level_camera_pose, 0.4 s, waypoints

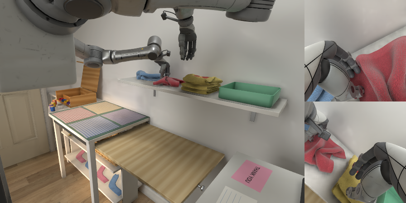R 154 32 866, -5 100 -8, 53 9 84, 25, tips 15 30 134, 25 71 135, 6 72 135, -11 72 131. L 79 181 1088, 0 100 0, -49 0 -87, 27, tips 15 -29 134, 25 -73 135, 6 -72 135, -12 -73 131. Base. Camera 1299, 1 29 96, 100 -2 0
R538508467495600492553509584025t500500500i500500500m500500500r500500500 L520545522500600500451500413027t500500500i500500500m500500500r500500500 B500500500

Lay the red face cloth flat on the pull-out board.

R538508467496600492553509584026m500501500 L520546522500600500451500413020t501495500i500504500m500504500r500505500
